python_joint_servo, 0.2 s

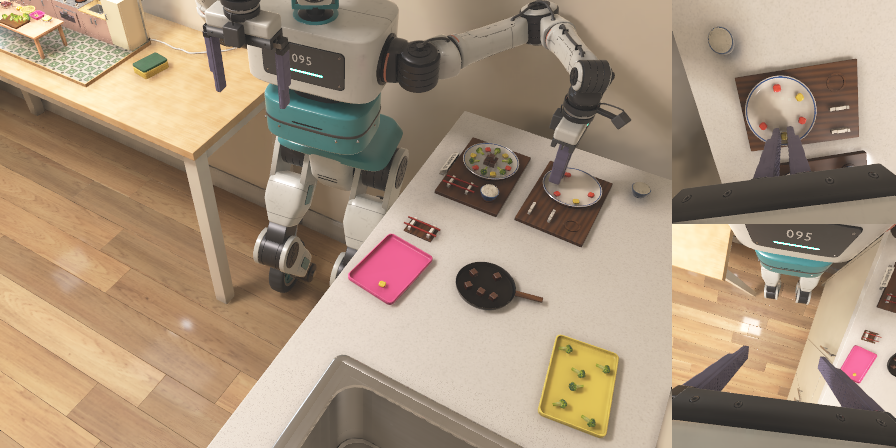R joints 151 3 -114 69 -28 99 -122, 373 4 278, 0 0 -100, 0 100 0, 128. L joints 82 140 -71 114 101 -100 -123, 90 595 37, 0 0 -100, 99 -16 0, 13. Torso joints 289. Base. Camera 1239 559 991, -63 -27 -73, -40 92 0
right.servo_j([2.630, 0.055, -1.985, 1.211, -0.493, 1.733, -2.128])
right.gripper.move(0.128)
left.servo_j([1.423, 2.440, -1.242, 1.984, 1.767, -1.739, -2.154])
left.gripper.move(0.013)
torso.move(0.289)
base.move(0.000, 0.000, 0.000)

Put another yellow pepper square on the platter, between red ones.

left.servo_j([1.428, 2.443, -1.262, 1.991, 1.758, -1.724, -2.155])
left.gripper.move(0.011)
